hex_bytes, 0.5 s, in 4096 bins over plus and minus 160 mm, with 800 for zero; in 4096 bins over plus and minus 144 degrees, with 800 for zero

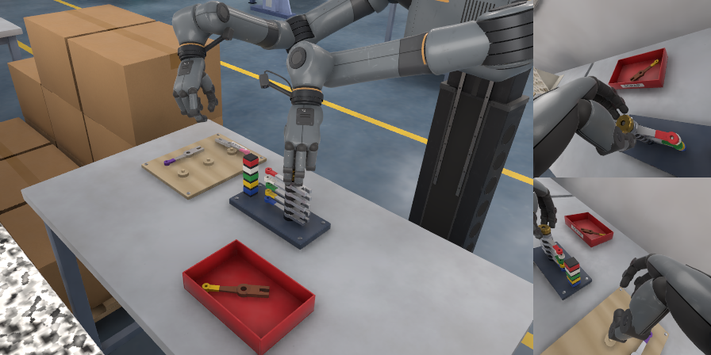R -131 458 962, 32 94 -5, -37 7 -93, 22, tips 17 20 107, 26 73 109, 6 44 75, -13 40 67. L 62 487 770, -2 100 0, 6 0 100, 35, tips 17 -21 124, 26 -72 125, 6 -72 125, -13 -41 66. Base. Camera 619, 1 55 84, 100 -2 0

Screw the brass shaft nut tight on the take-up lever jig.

800800800800800800C568008008008008008008008008008008008008027FA8018007FD50DA2A800800800800800800800800800800800800800800800
